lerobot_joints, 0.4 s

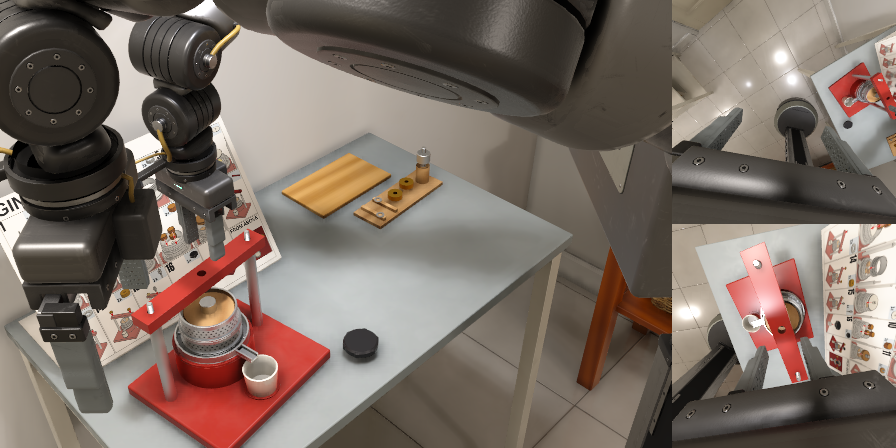R joints 89 15 -109 76 -71 4 -76, 583 -151 247, 0 0 -100, 74 -67 0, 46. L joints 131 29 -127 95 -72 34 150, 547 284 517, 0 0 -100, 0 -100 0, 110. Torso joints 936. Base. Camera 375 672 909, 2 -79 -61, -100 -1 -2
{"right_j1.pos": 89.3, "right_j2.pos": 14.6, "right_j3.pos": -109.5, "right_j4.pos": 76.2, "right_j5.pos": -70.6, "right_j6.pos": 3.8, "right_j7.pos": -75.6, "right_grip.pos": 42, "left_j1.pos": 130.8, "left_j2.pos": 28.7, "left_j3.pos": -126.9, "left_j4.pos": 94.9, "left_j5.pos": -72.4, "left_j6.pos": 33.7, "left_j7.pos": 149.7, "left_grip.pos": 100, "t1.pos": 936.3, "forward.pos": 0.0, "left.pos": 0.0, "turn_left.pos": 0.0}

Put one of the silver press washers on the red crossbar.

{"right_j1.pos": 95.9, "right_j2.pos": 29.5, "right_j3.pos": -112.9, "right_j4.pos": 99.2, "right_j5.pos": -69.7, "right_j6.pos": 1.9, "right_j7.pos": -53.0, "right_grip.pos": 23, "left_j1.pos": 130.7, "left_j2.pos": 28.8, "left_j3.pos": -127.0, "left_j4.pos": 94.9, "left_j5.pos": -72.4, "left_j6.pos": 33.6, "left_j7.pos": 149.7, "left_grip.pos": 100, "t1.pos": 937.0, "forward.pos": 0.0, "left.pos": 0.0, "turn_left.pos": 0.0}
